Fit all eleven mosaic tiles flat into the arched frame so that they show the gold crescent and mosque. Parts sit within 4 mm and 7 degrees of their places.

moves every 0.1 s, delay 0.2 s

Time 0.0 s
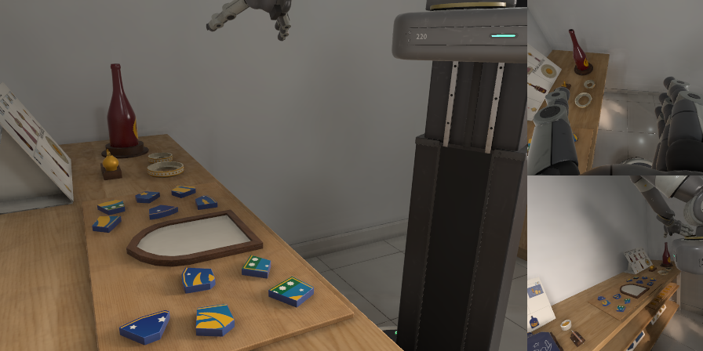C518 R489492533462550578590500544152t500408676i530590678m500590678r470590678e539393408

hold
Ri500503499r500503499
Ri500513494r500513494
Ri500520490r500520490
Ri500528482r500528482
Ri500522485r500522485
Ri500515489r500515489
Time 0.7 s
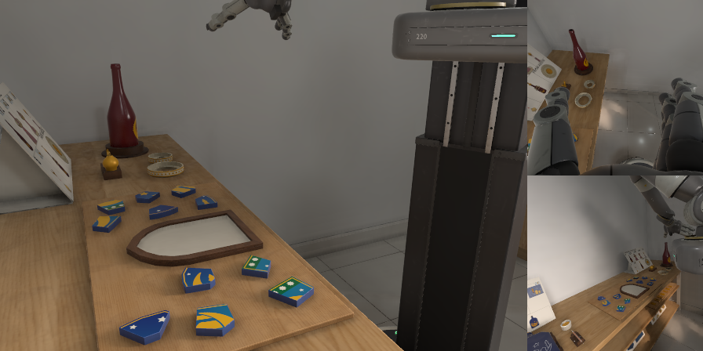C518 R489492533462550578590500544152t500408676i530609669m500590678r470609669e539393408

Ri500508494r500508494
hold
Rt500501500m500499500
R498502499500499499500t500509500m500491500
R496505497501497498500t500512500m500488500
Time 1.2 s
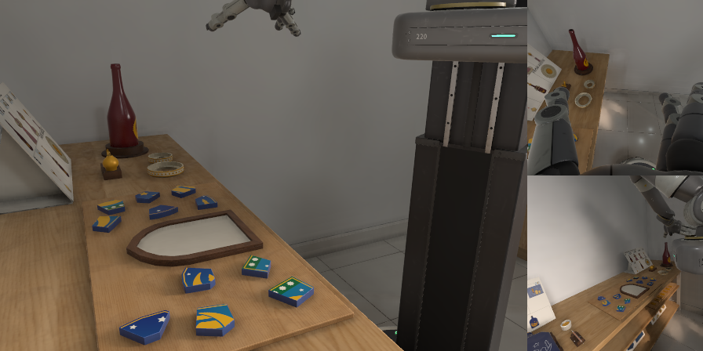C518 R489492533462550578590500544152t500407676i530624657m500590678r470624657e539393408

R491510493503494497500t500511500m500489500
R486516489503491495500t500509499m500490499
R482524484504488492500t500508499m500496499
R479532479504484491500t500507500m500496500
